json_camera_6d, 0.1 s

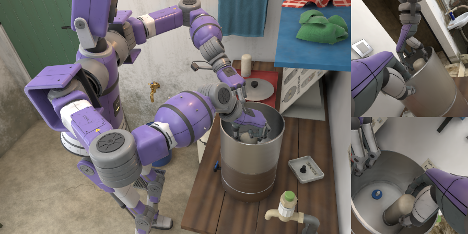R 223 62 860, 13 74 66, 98 -18 2, 47, tips 15 14 125, 24 76 126, 6 77 126, -10 41 66. L 202 -30 947, 28 91 30, -31 -21 93, 0, tips 15 -40 124, 23 -52 125, 6 -53 125, -10 -43 55. Base. Camera 921, -12 -74 -66
{"right": {"position": [0.223, 0.062, 0.860], "rotation": [-0.135, -0.649, 0.749, 0.983, -0.184, 0.017], "gripper": 0.047, "thumb": [0.015, 0.014, 0.125], "index": [0.024, 0.076, 0.126], "middle": [0.006, 0.077, 0.126], "ring": [-0.010, 0.041, 0.066]}, "left": {"position": [0.202, -0.030, 0.947], "rotation": [-0.908, 0.355, -0.222, -0.310, -0.213, 0.926], "gripper": 0.000, "thumb": [0.015, -0.040, 0.124], "index": [0.023, -0.052, 0.125], "middle": [0.006, -0.053, 0.125], "ring": [-0.010, -0.043, 0.055]}, "base": [0.000, 0.000, 0.000]}

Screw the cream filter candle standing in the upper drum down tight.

{"right": {"position": [0.223, 0.062, 0.860], "rotation": [-0.083, -0.658, 0.749, 0.988, -0.150, -0.022], "gripper": 0.030, "thumb": [0.016, 0.038, 0.120], "index": [0.022, 0.066, 0.124], "middle": [0.006, 0.066, 0.123], "ring": [-0.010, 0.041, 0.063]}, "left": {"position": [0.202, -0.031, 0.947], "rotation": [-0.908, 0.356, -0.223, -0.310, -0.211, 0.927], "gripper": 0.000, "thumb": [0.019, -0.057, 0.117], "index": [0.021, -0.044, 0.121], "middle": [0.005, -0.043, 0.119], "ring": [-0.010, -0.043, 0.055]}, "base": [0.000, 0.000, 0.000]}
